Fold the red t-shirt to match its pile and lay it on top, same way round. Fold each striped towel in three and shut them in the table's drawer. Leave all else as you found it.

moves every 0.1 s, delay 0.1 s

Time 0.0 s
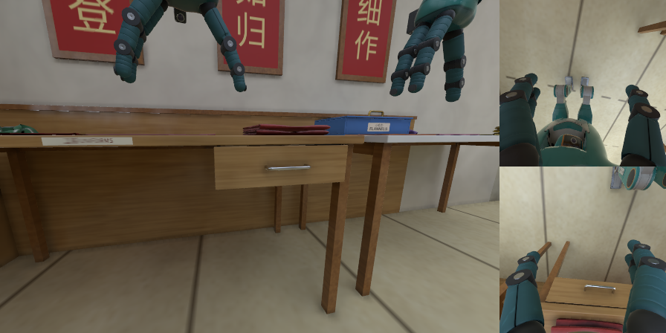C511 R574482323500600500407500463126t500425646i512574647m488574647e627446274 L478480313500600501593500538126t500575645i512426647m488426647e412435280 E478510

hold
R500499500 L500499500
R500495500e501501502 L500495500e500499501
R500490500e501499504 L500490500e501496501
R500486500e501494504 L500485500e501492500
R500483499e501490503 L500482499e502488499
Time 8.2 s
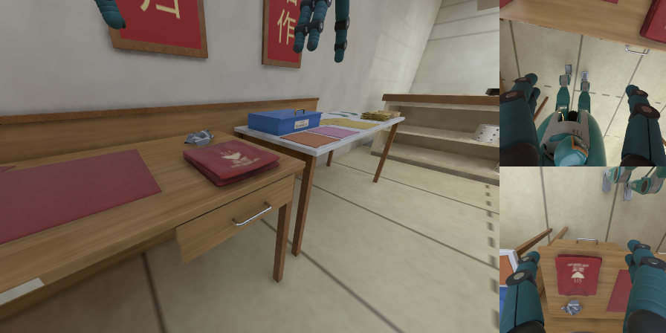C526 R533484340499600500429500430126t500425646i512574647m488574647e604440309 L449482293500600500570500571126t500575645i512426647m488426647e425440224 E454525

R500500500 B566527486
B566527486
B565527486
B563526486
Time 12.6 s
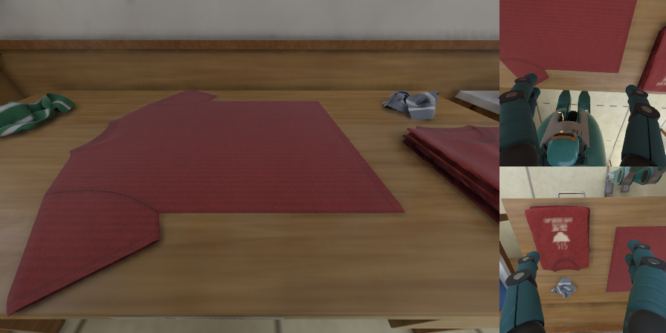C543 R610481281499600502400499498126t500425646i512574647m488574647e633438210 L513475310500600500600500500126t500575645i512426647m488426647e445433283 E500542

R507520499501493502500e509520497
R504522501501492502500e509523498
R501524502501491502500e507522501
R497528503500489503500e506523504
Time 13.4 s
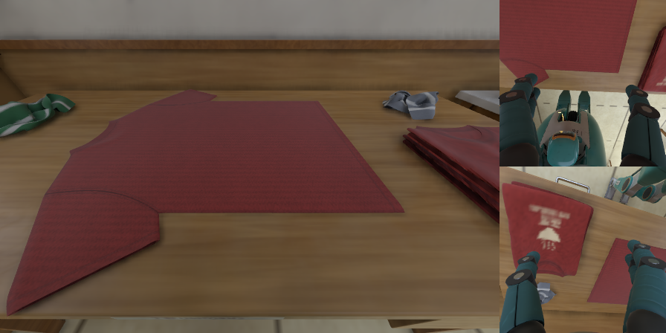C543 R610502283492600502405493470126t500425646i512574647m488574647e638456211 L513475310500600501600500500126t500575645i512426647m488426647e445433283 E500542

R472527512501481503500e498524522
R467527512501479502500e496522525
R464525512502478502500e494518527
R462521511502477501500e492514528
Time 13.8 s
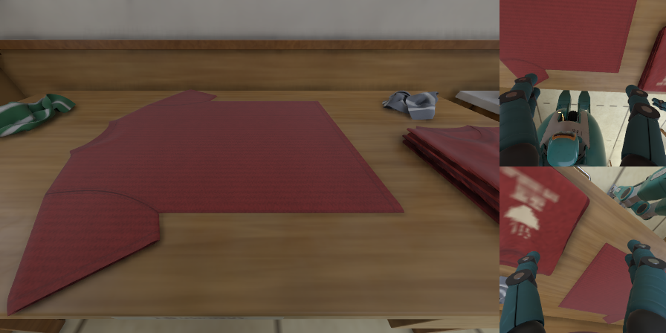C543 R599515288488599500418490444126t500425646i512574647m488574647e637466221 L513475310500600500600500500126t500575645i512426647m488426647e445434283 E500542

R462519509502477500500e490512530
R462514509503477499500e488508530
R462515507502477499500e487506531
R464511506502477498500e486502530
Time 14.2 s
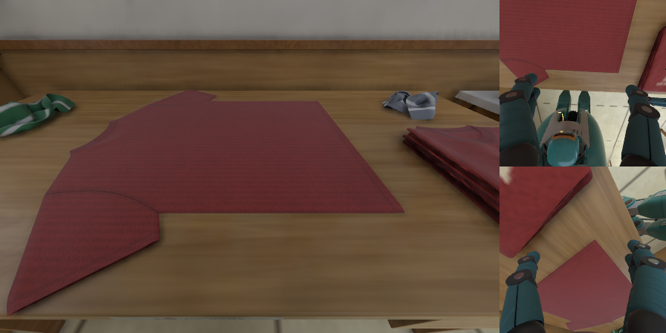C543 R583523292488599498442491419126t500425646i512574647m488574647e633472234 L513475310500600500600500500126t500575645i512426647m488426647e445434283 E500542

R467510504502478497500e486500528
R471506503503480497500e487497524
R474506501502482497500e487497522
R477505501502484497500e487496520
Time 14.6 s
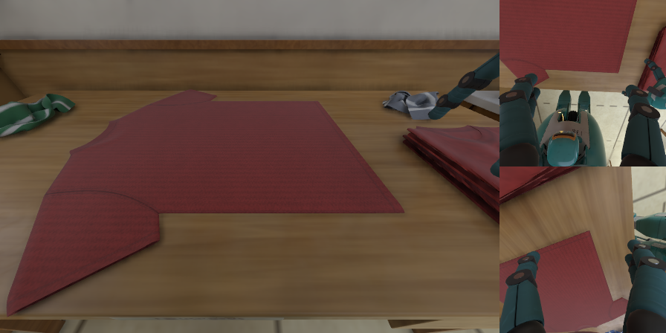C543 R568528295493600498471496405126t500425646i512574647m488574647e627472246 L513475310500600500600500500126t500575645i512426647m488426647e445434283 E500542

R482503501502486497500e489495516
R485503500502488497500e491495514
R489503500501491498500e492496511
R492502500501493498500e494496508
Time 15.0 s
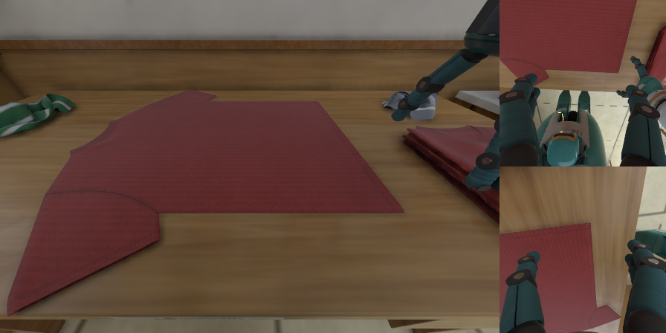C543 R560529295498600499492499400126t500425646i512574647m488574647e622470254 L513475310500600500600500500126t500575645i512426647m488426647e445434283 E500542

R495500500501495499500
hold
hold
hold
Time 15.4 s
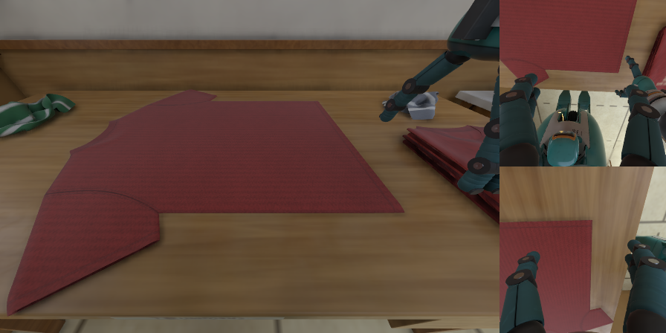C543 R558530295500600500499500400126t500425646i512574647m488574647e620469257 L513475310500600500600500500126t500575645i512426647m488426647e445434283 E500542

Rt500505500i500495500m500495500 L494500497500498500500t500495500i500505500m500505500
R500501500t500512500i500488500m500488500 L486502494500496500500t500488500i500512500m500512500
R499502500 L481503493500494500500t500488500i500512500m500512500
R499503500t500510499i500489499m500490499 L480504493500493500500t500490500i500511500m500511500
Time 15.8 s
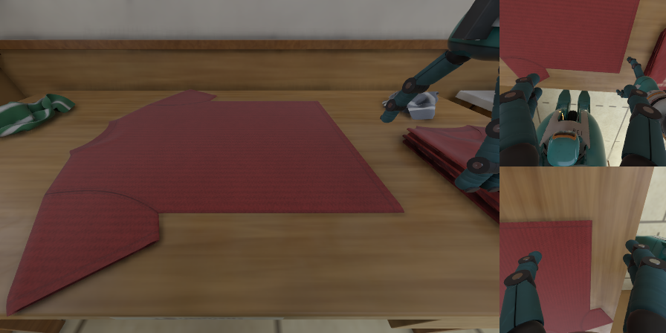C543 R558530295500600500499500400121t500430646i512568647m488568647e620469257 L510475309500600501600500503121t500570646i512431647m488431647e441434283 E500542

R500503500t500507500i500489500m500489500 L479506492500492500500t500493500i500511500m500511500
R501503500t500506500i500489500m500489500 L477507491500492500500t500494500i500511500m500511500
R500504500t500505500i500488500m500488500 L474507490499491500500t500495500i500511500m500511500
R500504500t500506500i500489500m500489500 L472508489499490500500t500494500i500511500m500511500
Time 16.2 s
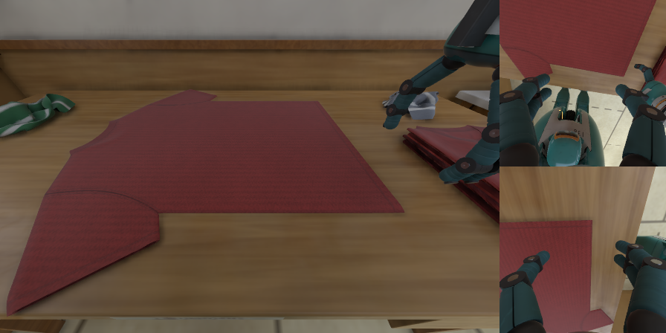C543 R557531295500600500499500400096t500441646i512554647m488554647e620470257 L501478306500600501599500514096t500559646i512446647m488446647e431434283 E500542

R500504500t500507500i500488500m500488500 L471510488500489500500t500493500i500511500m500511500
R500504500t500508500i500488500m500488500 L471511488500489501500t500492500i500511500m500511500
R500504500t500509500i500488500m500488500 L470512488499489501500t500491500i500512500m500512500
R500505500t500509500i500488500m500488500 L469514487499488500500t500491500i500512500m500512500
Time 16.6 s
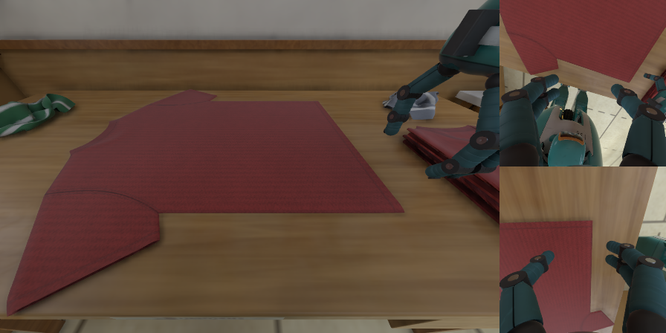C543 R558533295500600500499500400075t500449646i512541647m488541647e620471257 L489482301500600501596499529076t500551646i512458647m488458647e417436281 E500542

R500505500t500509500i500488500m500488500 L469515486500487500500t500491500i500512500m500512500
R500505499t500509500i500495500m500495500 L469516486500486500500t500492500i500505500m500505500
R500505499t500511500i500494500m500495500 L469518486499486500500t500489500i500506500m500506500e469503484
R500506500t500512500i500497500m500497500 L470519487499486500500t500488500
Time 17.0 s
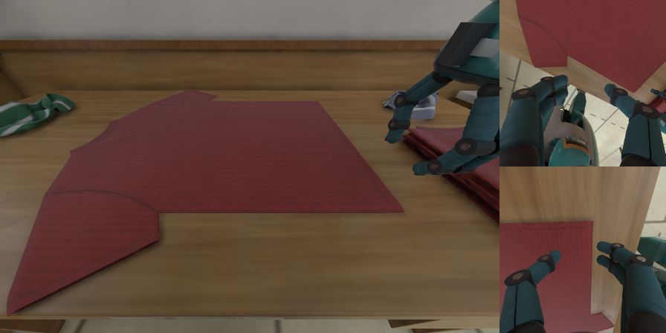C543 R558535295500600500499500400052t500459646i512528647m488528647e620472256 L475488295500600501588499547053t500541646i512471647m488471647e403438276 E500542

R500506500t500508500i500499500m500499500 L471520486500486500500t500488500
R499505500t500507498i500493498m500493498 L471521486500486501500t500493498i500507498m500507498
R499505500t500504500i500499500m500499500 L472521486499486501500t500496500i500501500m500501500
R500506500t500507499i500495499m500495499 L474522486499486500500t500498500
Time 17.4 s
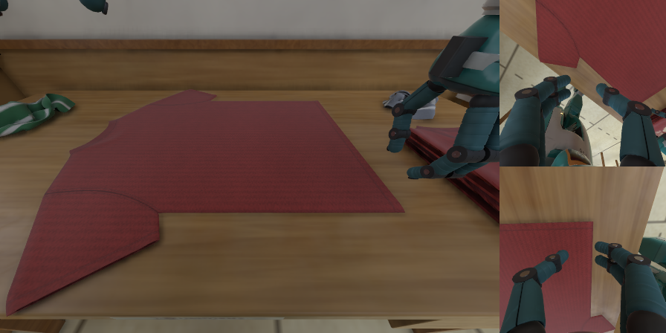C543 R558537295500600500499500400038t500470646i512525647m488526647e620473257 L462497289500600501576499565036t500528646i512475647m488475647e390441268 E500542

R500506500t500514497i500491498m500491498 L476523487500485500500
R500506500t500501500i500502500m500501500 L477523487500485500500i500499500m500499500
R500505500t500497501m500504501 L478523487500486500500
R500505500 L480524487500486500500
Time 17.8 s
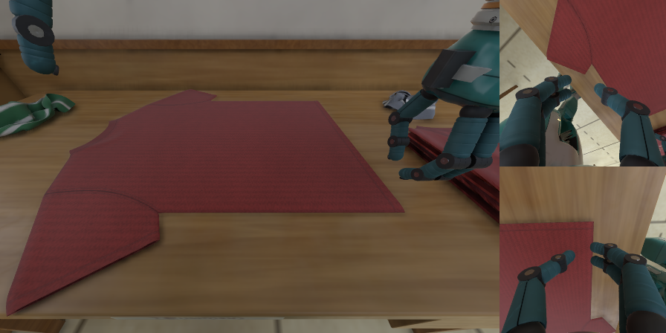C543 R557540295500600500499500400021t500481644i512518645m488519645e620474257 L451507283500600500560500580034t500526646i512475647m488475647e380444260 E500542

R500505500 L481525487499486500500
R500506500 L483525488499486500500
R500505501 L484526489500487500500
R500505501 L486526490500488500500
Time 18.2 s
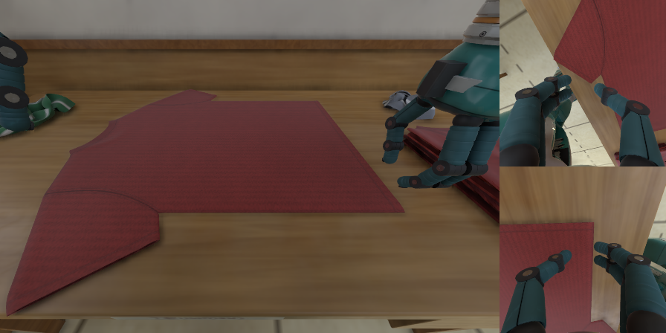C543 R557542295500600500499500400033t500475645i512525646m488525647e620476257 L443517278500600500542500591034t500526646i512475647m488475647e373448252 E500542

R500505500 L487526490500488500500
R500504499 L488527490500489500500e494506491
R500504500 L489526492500489500500
R500504500 L491525492500490500500
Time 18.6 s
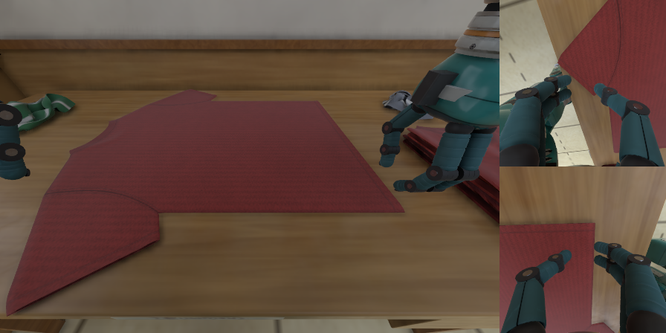C543 R557544295500600500499500400033t500474645i512525646m488525647e620477257 L437529274500600500525500597034t500526646i512475647m488475647e370451247 E500542

R500504500 L492523492500491500500
R500503500 L493522493500491500500
R500503500 L494520495500492501500
R500503500 L495519495500493501500
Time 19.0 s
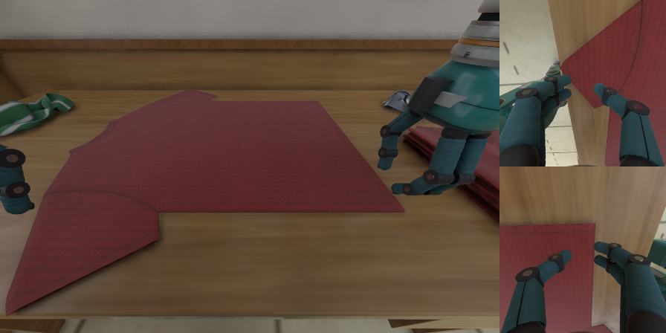C543 R558546295500600500499500400033t500474645i512525646m488525647e620478257 L433539271501600500511500599034t500526646i512475647m488475647e368455245 E500542

R500503500 L496517496500494500500
L497513496501495500500
R500501500 L498508498501497500500
hold
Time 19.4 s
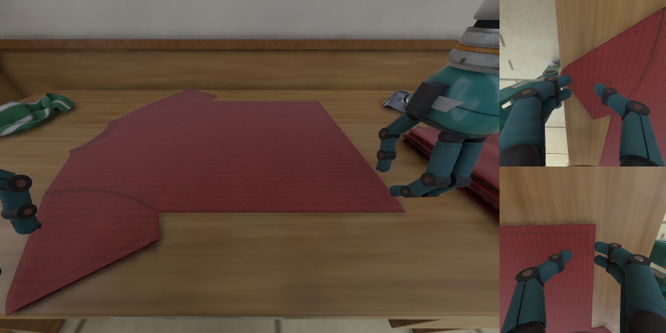C543 R558547295500600500499500400033t500474645i512525646m488525647e620478256 L431546269500600500502500600034t500526646i512475647m488475647e367459245 E500542

L500500500
hold
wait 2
R500503500 L500503500
R501507500500501501500 L501507500
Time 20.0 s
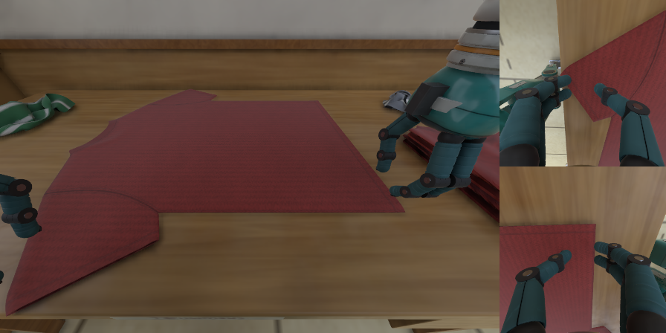C543 R558547295500600500499500400033t500474645i512525646m488525647e620478256 L431547269500600501501499600034t500526646i512475647m488475647e367459244 E500542

R502510499 L502511500
R502512499 L502512500
R502513499 L501512500
R502513499 L501513500499500499500
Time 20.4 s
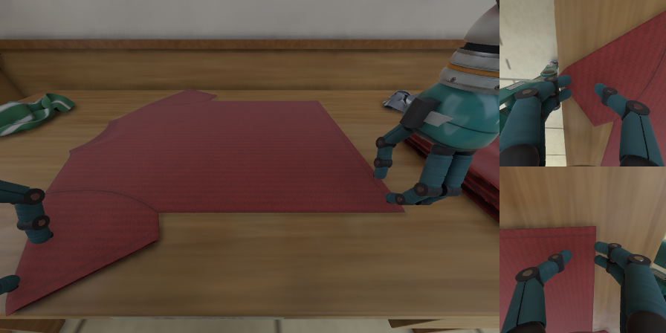C543 R558552295500600500498500400033t500474645i512525646m488525647e620480256 L432552269500600500501500600034t500526646i512475647m488475647e367462246 E500542

R502511499 L501511500
R501509500 L501508500500500500500
hold
L500502500
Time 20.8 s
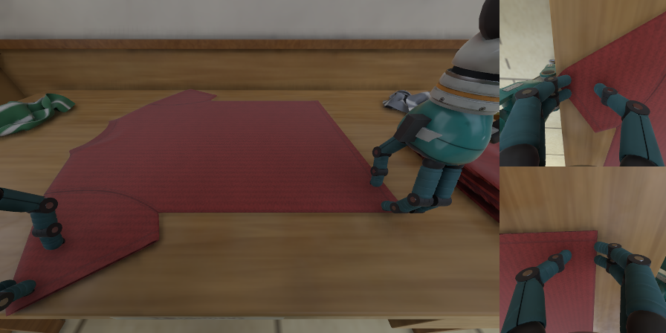C543 R559556295500600500499500400033t500474645i512525646m488525647e620482255 L432556269500600500501500600034t500526646i512475647m488475647e368465247 E500542

R500500500
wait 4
R500501500 L500501500
R500502500 L500502500
R500503500 L500503500
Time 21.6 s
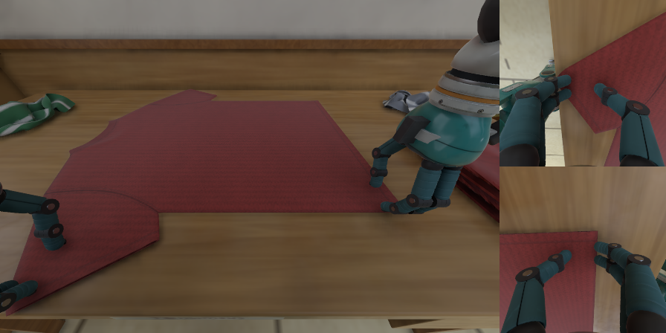C543 R559556295500600500498500400033t500474646i512525646m488525647e620483255 L432556269500600500501500600034t500526646i512475647m488475647e368466247 E500542

R500503500 L500502500
R500503500 L500502500
R500503500 L500502500
R500503500 L500502500
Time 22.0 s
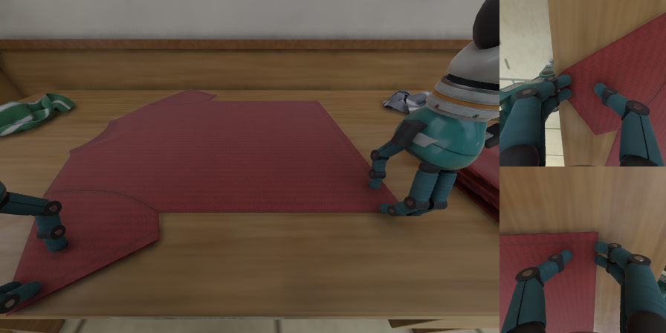C543 R559558295500600500499500400033t500474645i512525646m488525647e620483255 L432557269500600500501500600034t500526646i512475647m488475647e368466247 E500542

R500502500 L500502500
hold
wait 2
R500501500 L500501500
R500502500
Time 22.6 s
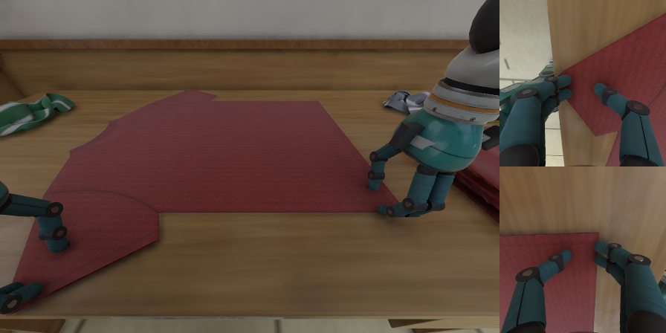C543 R559558295500600500499500400033t500474645i512525646m488525647e619484255 L432558269500600500501500600034t500526646i512475647m488475647e368467248 E500542

R500503500 L500502500
R500503500t500499500 Lt500501499
hold
L500502500
Rt500498501 L500502500
Ri500500501
Lt500499500i500501500m500501500
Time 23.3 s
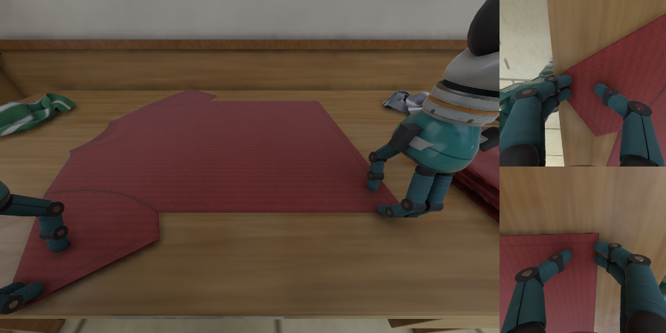C543 R559559295500600501499501400033t500475645i512525646m488525647e619484255 L432558269500600500501500600034t500527645i512476646m488476646e368467248 E500542

Lt500495499i500504499m500504499
Rt500497501 Lt500491498i500507498m500507498
Ri500501500
Lt500495500i500504500m500504500
Lt500499501i500501501m500501501
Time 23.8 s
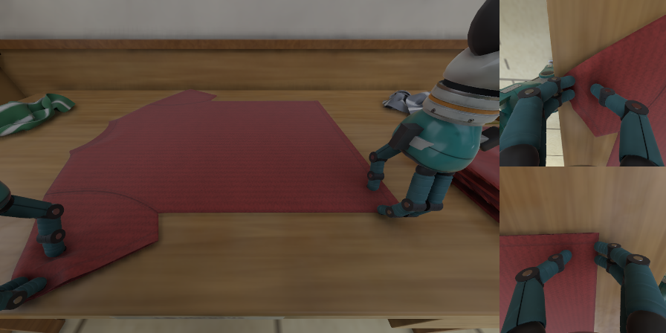C543 R559559295500600501499501400033t500475645i512525647m488525647e619484255 L432559269500600500501500600021t500520643i512481645m488481644e368467248 E500542

Lt500501501
hold
Rt500497501 Lt500501501
Lt500501501i500499501m500499501
Rt500496501 Lt500502501
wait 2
Rt500501501i500497501m500497500 Lt500499500i500501500m500501500
Rt500504500i500495500m500495500 Lt500491497i500507498m500506498
Rt500505500 L500502500t500482493i500514496m500513496
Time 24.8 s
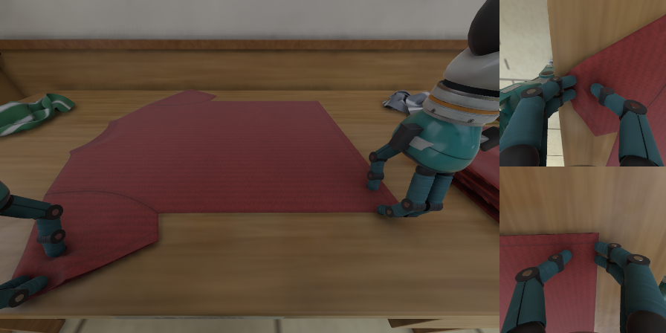C543 R559559295500600501499501400032t500475646i512524647m488524647e619484255 L432558269500600500501500600021t500520645i512482646m488482646e368467248 E500542

Rt500506500i500494500m500495500 Lt500475488i500519493m500519493
R500502499t500505500i500495500m500495500 L500501500t500480490i500516494m500517494
Rt500505500i500495500m500495500 L500501500t500486494i500512496m500513496
Rt500505500i500495500m500495500 L500502500i500512495
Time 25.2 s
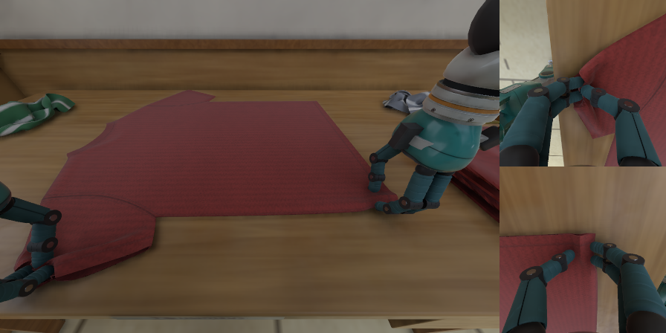C543 R559559295500600501499501400021t500480646i512518647m488518647e619484255 L432559269500600500501500600000t500506639i512494643m488494642e368467248 E500542

R500503499t500505500i500495500m500495500 Li500512495m500512495
Rt500505500i500495500m500495500 L500503500t500485492i500513494m500513494
Rt500505500i500495500m500495500 L500503500i500514494
Rt500505500i500495500m500495500 L500502500
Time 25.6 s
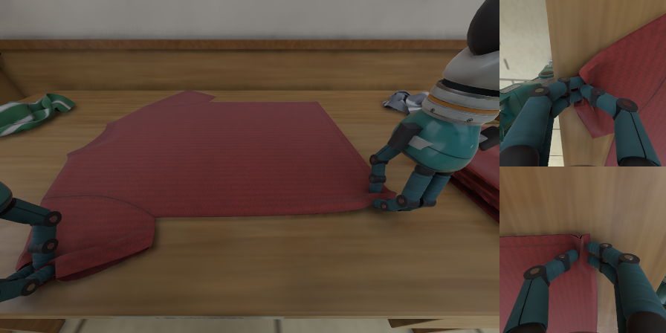C543 R559559295500600501499501400011t500485646i512513647m488513647e619484255 L432559269500600500501500600000t500505640i512494643m488494643e368468248 E500542

Rt500505500i500495500m500495500
Rt500505500i500495500m500500499
Rt500500499i500494500m500501500 Lm500514494
Rt500499500i500494500
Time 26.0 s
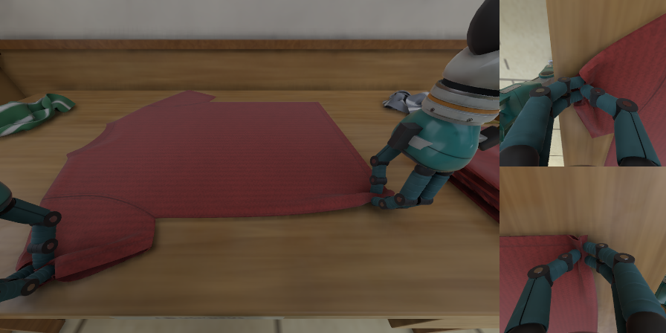C543 R559559295500600501499501400003t500489646i512508647m488510647e619484255 L432559269500600500501500600000t500505640i512494643m488494643e368468248 E500542

R501502498i500494499
R501502499499500500500t500503499i500497498m500497499 L500502501t500484492
Rt500514494i500490495m500489496
Rt500524488i500484491m500482492 Li500514493
